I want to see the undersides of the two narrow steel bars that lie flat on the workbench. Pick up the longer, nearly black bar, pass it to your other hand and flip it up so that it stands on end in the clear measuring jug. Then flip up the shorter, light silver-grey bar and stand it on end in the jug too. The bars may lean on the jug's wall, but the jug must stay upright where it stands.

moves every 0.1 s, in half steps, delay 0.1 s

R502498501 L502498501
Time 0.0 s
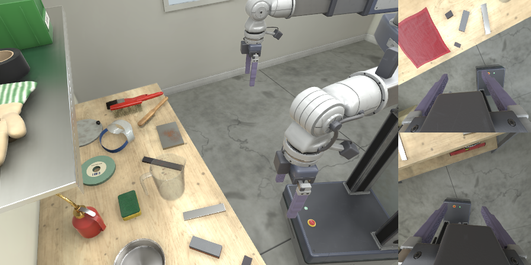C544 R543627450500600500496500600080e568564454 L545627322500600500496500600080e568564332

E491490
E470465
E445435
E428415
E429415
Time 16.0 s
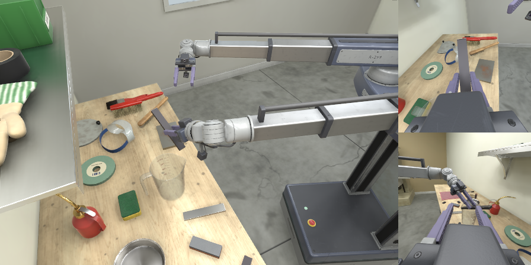C544 R481628445497513401400500503052e507619503 L469650407442548566577506564025e530619369

L534476493511538504500
L534474495512540502500
R504496491 L532476492512540502500
R506496481500500498500 L532476492512538500500
R511498459499498496500 L534476493512538500500
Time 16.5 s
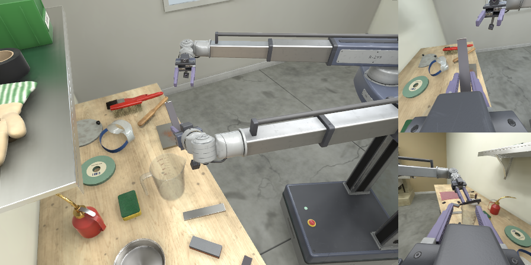C544 R481628444497513401400500503052e508619503 L476645405464541584592504538025e524619359

R515498440499498494500 L534474493512538500500
R515496419501498494500 L532476494510536500500
R515496411501498496500 L528476494509532498500
R509496416501498496500 L522480494507524497500
R505496427 L515486497504516499500
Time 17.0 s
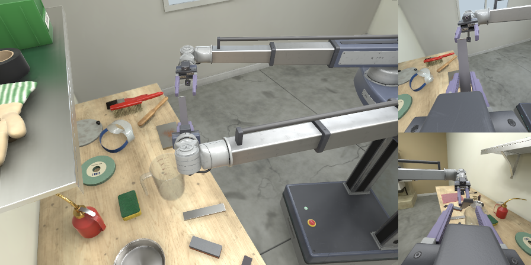C544 R483628425500513401400505501052e509619485 L483640403493533594600500507025e513619350

R504496442
R504496454 L504494501502502500500
R505496468
R502496480
L502494500
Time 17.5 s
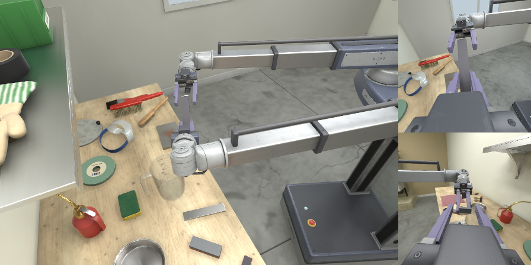C544 R484628414500513401400506501052e509619476 L484640403496533594600500504025e511619350

hold
R504496501500500502460
R504496501500500502460
R502496500500500500460
R502496500
R502496500500500500460
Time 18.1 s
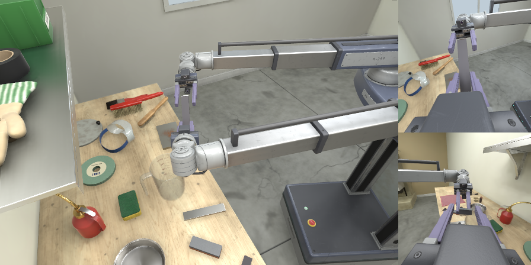C544 R484628413500513401400505501044e509619476 L484640403496533594600500504025e511619350

R504496501500500500465
hold
hold
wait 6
L504494501
R504496503
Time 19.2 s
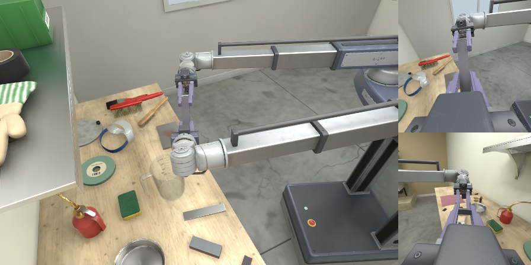C544 R484628413500513401400505501025e509619476 L484640403496533594600500504025e511619350

hold
L504494501502500500500
hold
hold
L502494500502500500510
L502494500502500500509
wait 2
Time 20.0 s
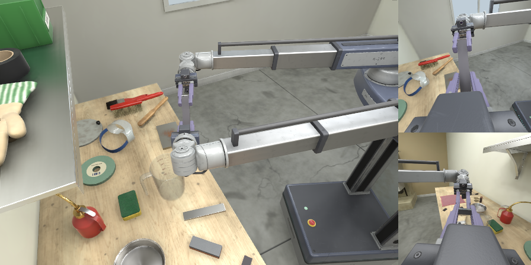C544 R484628414500513401400505501025e509619476 L484640404496532595600500504026e512619350

hold
hold
L503496496500500500518
L503496486
R504492503 L504494472502500500500
R502492511 L506490450
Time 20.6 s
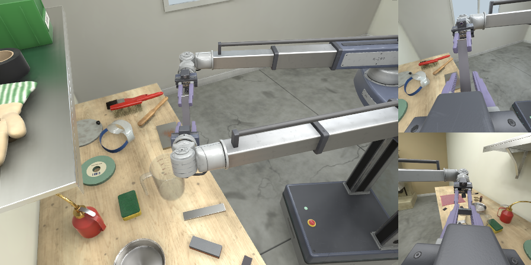C544 R484628414500514401400505501025e509619476 L484639401496532595600500504046e512619347

R500494512498504502500 L508490434504496501500
R491494502500512502500 L510492422502488500500
R485496483499522504500 L515498428500480500500
R478496467499530504500 L518504444496470499500
R474496458501534504500 L518508465494468499500
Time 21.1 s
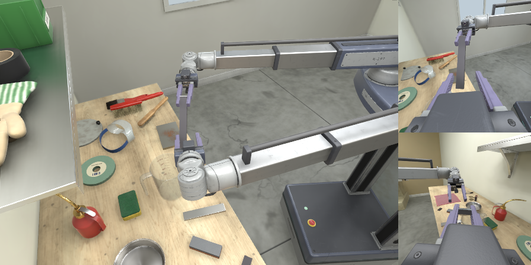C544 R480629412486515402401503514025e514619474 L487639384484531594599500517052e521619334

R474496458501534504500 L517508479494470499500
R475496464501532504500 L511506486496474499500
R483496474500522502500 L508504491498482500500
R491496486500514502500 L505502495498490500500
L504500499
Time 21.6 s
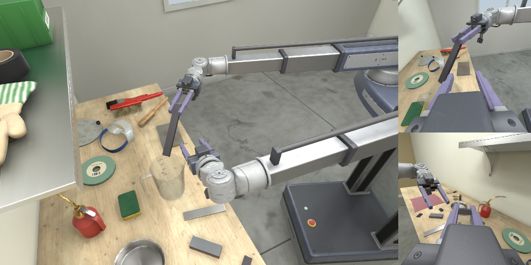C544 R475629404464516408407500536025e522619464 L489641380467535588594500535052e534619334

R502492498
hold
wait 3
R504500501502500498500 L504498499498496500500
R502512498507500497500 L507500495498490500500
R497528483515500495500 L510502490496480499500
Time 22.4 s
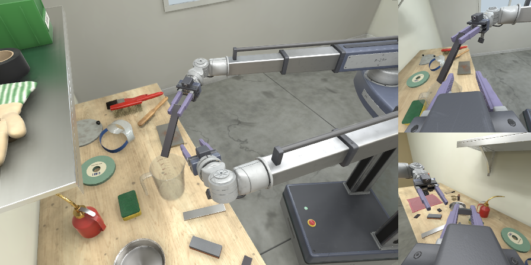C544 R474630403464516408407500537025e523619463 L489642380466535587593500536052e534619334

R489542465520500492500 L515506485495472497500
R480558447527500489500 L519510479495464497500
R476566438532500486500 L519512477493460496500
R481568445533500487500 L519512477493460496500
R488564461533500489500 L519512477493460494500
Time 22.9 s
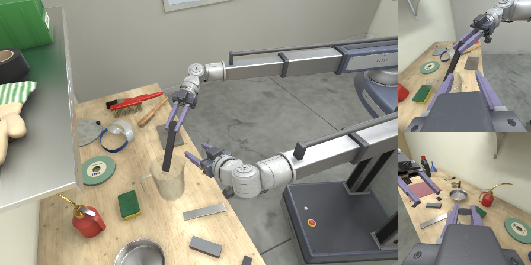C544 R470645392466540415407501537025e516619448 L492645375444540573579500561052e553619339

R493558476531500488500 L519512477495458495500
R497550485527500489500 L521512478495458495500
R498542491524500491500 L521512478495460493500
R501536496522500492500 L519512477495460493500
R502528500518500493500 L519512479495460493500
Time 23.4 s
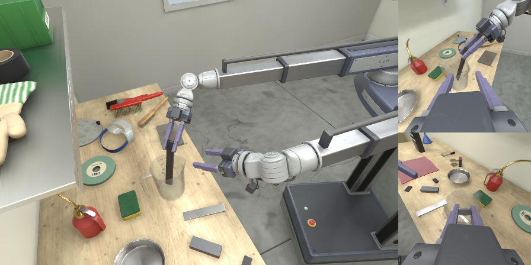C544 R468659387471563428407500537025e510619437 L497649369425546548554499584052e569619349

R504522503516500493500 L519512477495460493500
R504516503511500494500 L519510477495460493500
R504512503509500496500 L519510477497458493500
R504506503507500497500 L521512478498458491500
R504502503 L521512478498458491500
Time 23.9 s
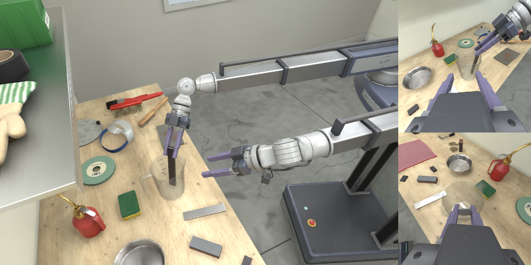C544 R468665387475572435407501537025e509619433 L500652364417551521525500597052e577619358

R502498500502500500500 L519512477500460492500
L519510477500460492500
L517510479500462492500
L516508481499466494500
L511506486501474494500
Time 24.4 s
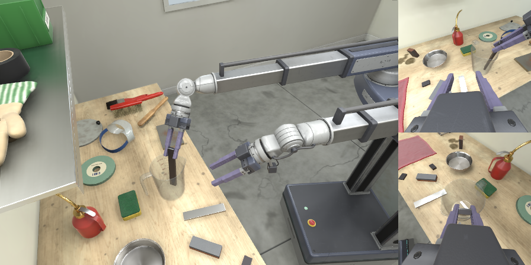C544 R468666387475573437407500537025e509619433 L505656358419558490488500599052e580619370

L508504489501482496500
hold
hold
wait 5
R500498502500500500510
R500498502500500500506
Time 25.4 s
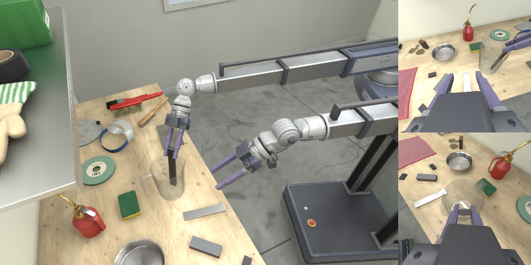C544 R468666387475573437407500537025e508619433 L506657356422559482478500597052e580619372

hold
hold
hold
hold
R504494503498500502500
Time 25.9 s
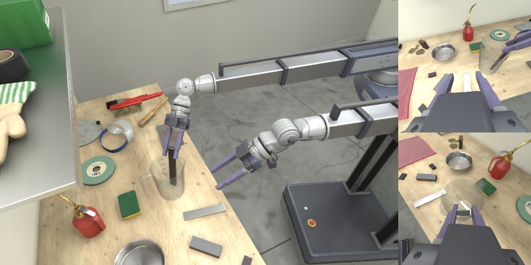C544 R468666387475573437407500537031e508619433 L506657356422559482478500597052e580619372

R505488507495500503500
R507474516489500506500
R511460525478500508500
R515444534471500512521
R520432541467502513500
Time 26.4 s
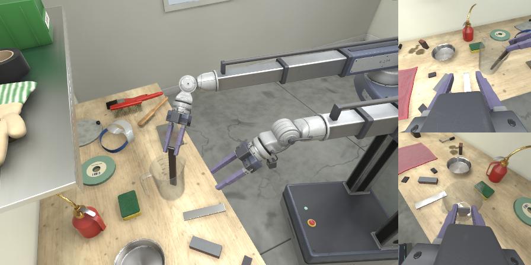C544 R469661391472565430407500537031e512619442 L506657356422559482478500597052e580619372

R524426542464504515500
R524422544464506515500
R524422542464508515500
R522424539468508516500
R520438531475506513500
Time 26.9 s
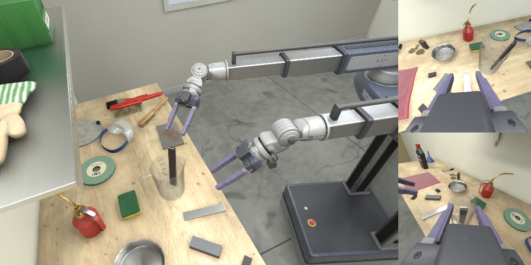C544 R474645400463540416409500541052e522619456 L506657356422559482478500597052e580619372

R514456521482504508500
R508472512489502504500
hold
hold
hold
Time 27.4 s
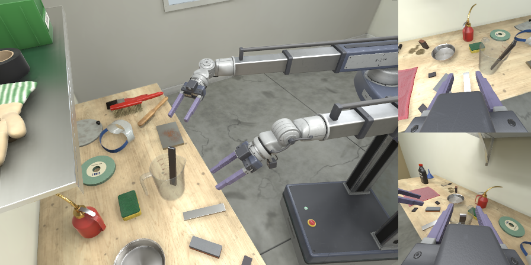C544 R477636405458526413410500544052e528619462 L506657356422559482478500597052e580619372

R502498500
R502504500 L502504500
R502516500e500518500 L502516500e500518500
R502530500e500534500 L502530500e500534500
R502544500e500542500 L500544500e498542500
R502554500e500548498 L500554500e494548499
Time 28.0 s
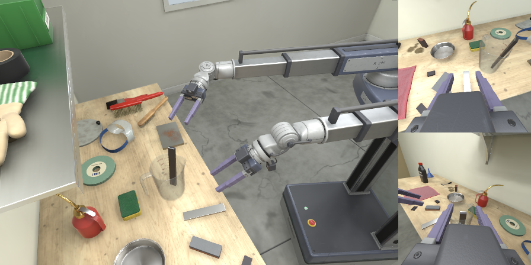C544 R477640405458526413410500544052e528623462 L506661356422559482478500597052e580623372

R502558500e498548498 L502558500e494548499
R502556500e500548498 L502556500e496548499
R502554500e500548500 L502554500e498548500
R502550500e500548500 L502552500e498548500
R502550500e500548500 L502552500e500548500
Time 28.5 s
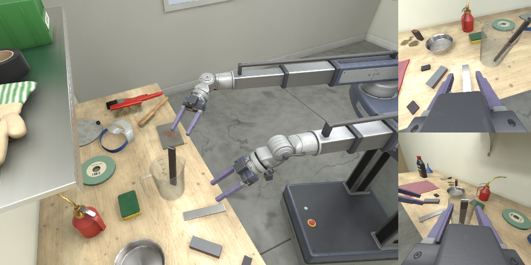C544 R477655405458527413410500544052e528637461 L506676356423561482478500597052e579637371

R502550500e500548500 L502552500e500548500
R502550500e500548500 L502550500e500548500
R502550500e500548500 L502550500e500548500
R502548500e500548500 L502550500e500548500
R502546500e500548500 L502548500e500548500
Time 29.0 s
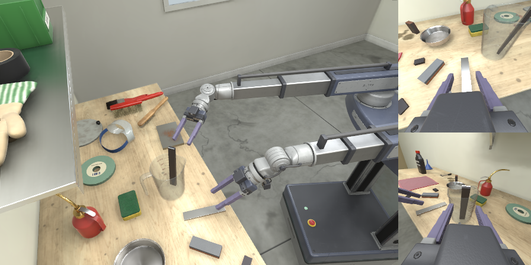C544 R477667405458527413410500544052e528650461 L506688356423561482478500597052e579650371

R500538500e500548502 L500540500e504548501
R500526502e500534502 L500526500e504534501
L502510500
hold
hold
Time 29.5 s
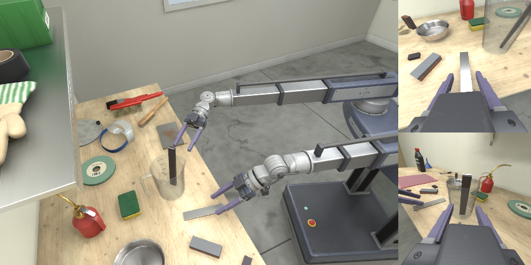C544 R477673405458526413410500544052e528657462 L506694356422559482478500597052e580657372

hold
R502498500
L498504502500500498500
L496510501501500494500
L492520500502500488500
L490526498504500482500
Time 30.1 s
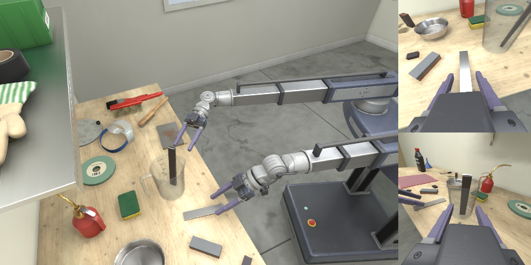C544 R477673405458526413410500544052e528657462 L505696356424563483478500597052e577657371

L488528498504500482500
L490522498505500485500
L494514499504500491500
L498508500501500494500
hold
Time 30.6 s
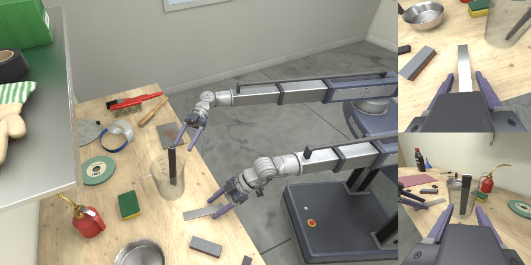C544 R477673405458526413410500544052e528657462 L503702356432571485478500597052e570657370

L502500502500500498500
hold
L502498500500500500460
L502498500500500500460
L502498500500500500460
L500498500500500500460
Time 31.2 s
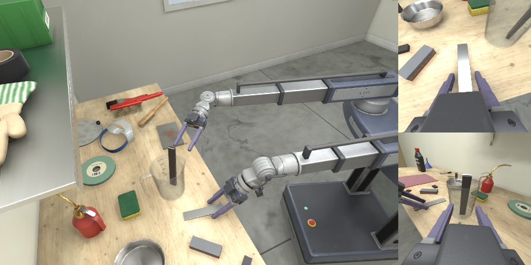C544 R477673405458526413410500544052e528657462 L503702356432572485478500597039e570657370

L500498500500500500462
L500498500
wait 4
R502494500 L500494500
R502484500e500486500 L500484500e500486500
R502468500e500472500 L500468500e500472500
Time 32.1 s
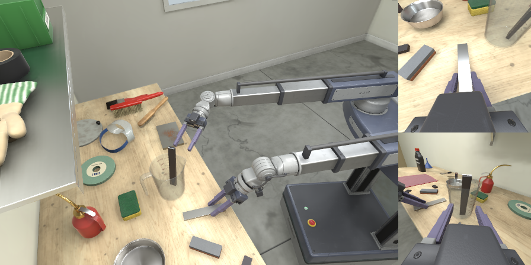C544 R477672405458526413410500544052e528656462 L503701356433572485478500597030e570656370

R502452500e500460500 L502450500e504460501
R502438500e500452500 L504436501e510452502
R502432500e502450502 L504430501e511450504
R502436500e502452502 L502432500e509452504
R502440500e500452500 L502436500500500498500e504452503
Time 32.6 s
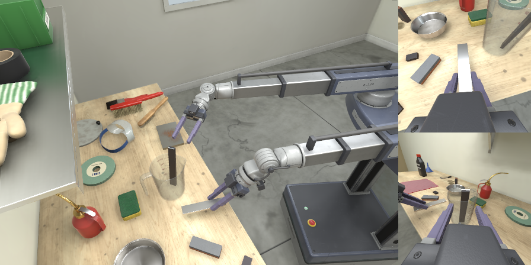C544 R477661405458524413410500544052e528647462 L503690356431571484478500597030e571647370

R502444500e500452500 L502440500e502452500
R502444500e500452500 L502440500e502452500
R502444500e500452500 L502440500e502452500
R502444500e500452500 L502442500e500452500
R502454500e500452498 L502452500e496452499
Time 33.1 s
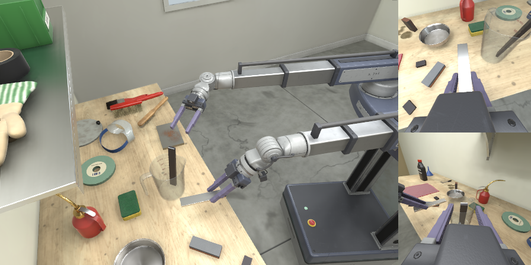C544 R477648405458524413410500544052e528634462 L503677356431571484478500597030e571634370

R504470501e500466498 L502466502e494466501
hold
hold
L502498500
hold
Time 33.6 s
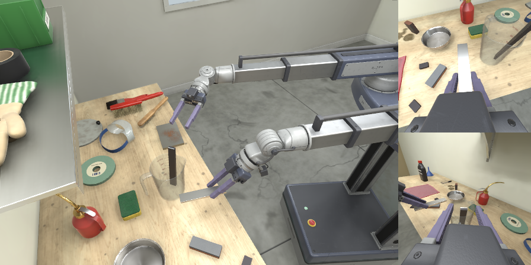C544 R477644405458526413410500544052e528627462 L503673356432572484478500597030e570627370

hold
L499492504499502504500
L492486509498504508500
L482476517497508514500
L471466522496512520500
L459454530497516526500
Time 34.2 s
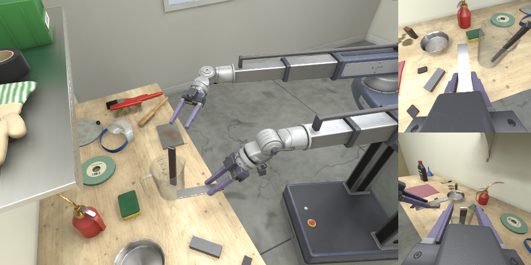C544 R477644405458526413410500544052e528627462 L499669359426566487483500599030e570627371

L451446537496518530500
L444436543497520534500
L444432545497522536500
L442428545499524536500
L442428543500524537500
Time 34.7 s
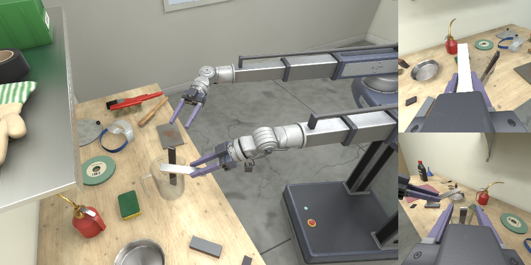C544 R477644405458526413410500544052e528627462 L485655369410544501501500600030e566627372

L444428543503522535500
L449430540505520534500
L461444531511512525500
R502496500 L474458519519506516500
L489476512536498505500
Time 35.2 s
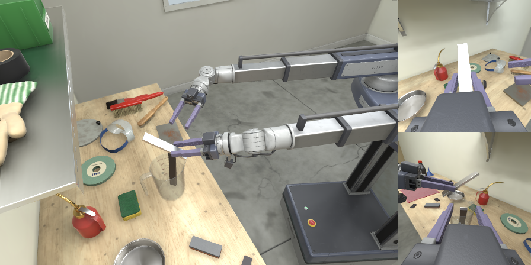C544 R477644405458526413410500544052e528627462 L473642377404522515514495599030e558627371

L499488506554490497500
L504494503576484489500
L502496500593480487500
L502496500606478483500
L502496500612478483500
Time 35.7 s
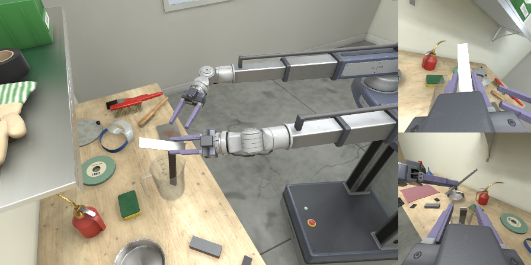C544 R477644405458526413410500544052e528627462 L472641378403521516498434575030e558627371

L504494501616476483500
L504494501616476483500
L504494503616476483500
L502494502616476483500
L502494500616476483500
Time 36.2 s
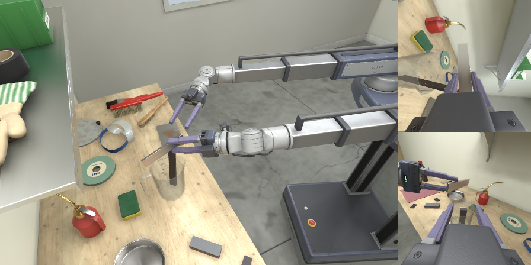C544 R477644405458526413410500544052e528627462 L473641378404521516478403494030e558627371

L502494500616476483500
L502496500616476483500
L502496500612476483500
L504496501601478484500
L504494501586480487500
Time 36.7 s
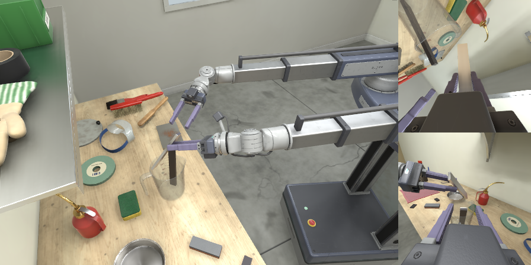C544 R477644405458526413410500544052e528627462 L472641378404521517476456413030e558627371

L504494501567484492500
L502494500548490494500
L502496500527494497500
hold
hold
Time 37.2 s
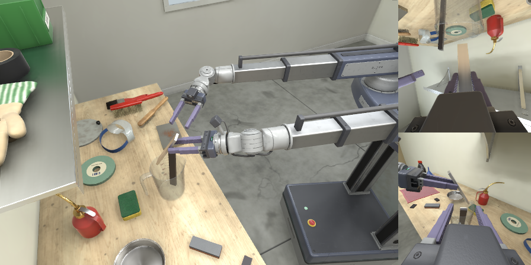C544 R477644405458526413410500544052e528627462 L472641378404521516484500401030e558627371

hold
L502502500500502498500
L500514500499502494500
L492534500497500483500
L485550505495500474500
L476564505494500468500
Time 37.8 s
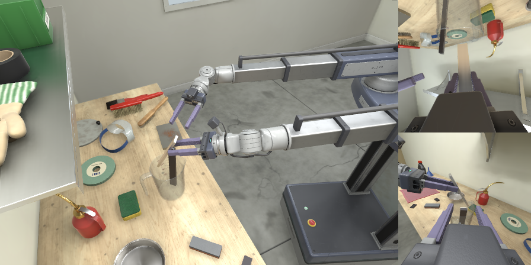C544 R477644405458526413410500544052e528627462 L471646378406529516483500401030e554627371

L472572506493500464500
L471574504494500462500
L473568504494500462500
L474560505493500466500
L476552505494500468500
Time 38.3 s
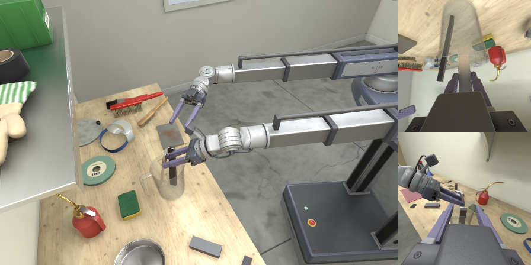C544 R477644405458526413410500544052e528627462 L464664379420558514483500401030e538627373

L478544506496500473500
L481536504497500477500
L485528503496500481500
L487522501497500483500
L491516502497500485500
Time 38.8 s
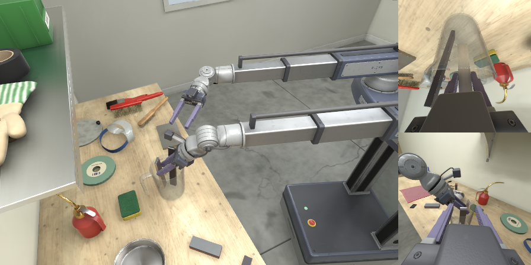C544 R477644405458526413410500544052e528627462 L459674380433574512483500401030e526627375

L493512503498500489500
L497506504497500493500
L498502502499500496500
hold
hold
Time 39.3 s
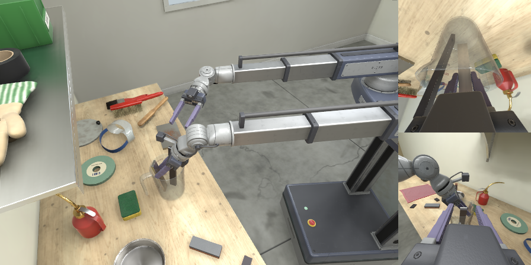C544 R477644405458526413410500544052e528627462 L457678380441580510483500401030e519627376

hold
L502496500
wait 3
L502496500500500500510
L502496500500500500506
hold
hold
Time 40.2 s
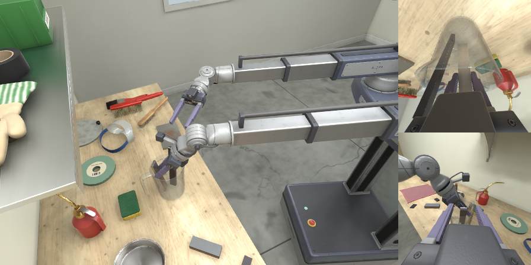C544 R477644405458526413410500544052e528627462 L457678380441580510483500401039e519627376

hold
L504492499501500504500
L506484499502500509500
L513474499503500515500
L517464497504500521500
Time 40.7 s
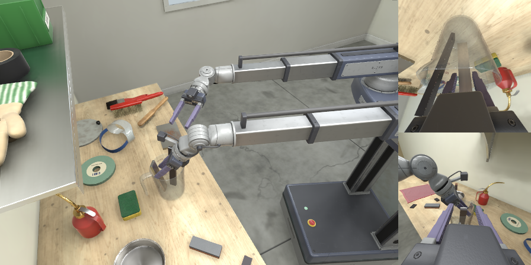C544 R477644405458526413410500544052e528627462 L457676380438577511483500401036e520627376

L523452497504500529500
L527440496507500536500
L531430496506500540500
L536424495506500540500
L540420494508500540500
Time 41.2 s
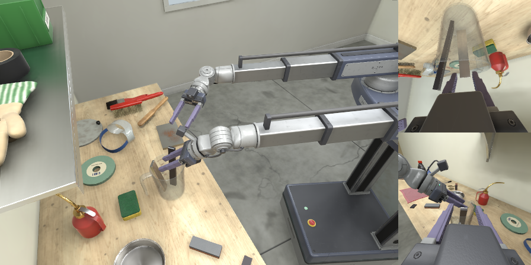C544 R477644405458526413410500544052e528627462 L464662379417554514483500401036e541627373

L544420493508500540517
L547424491507500536500
L542434493504500531500
L532450494503500523500
L518468500503500515500
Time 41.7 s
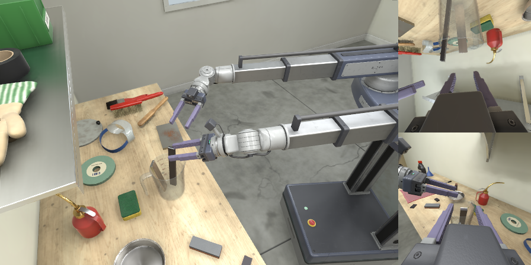C544 R477644405458526413410500544052e528627462 L474646377406529516483500401051e558627371

L508484502
hold
hold
hold
hold
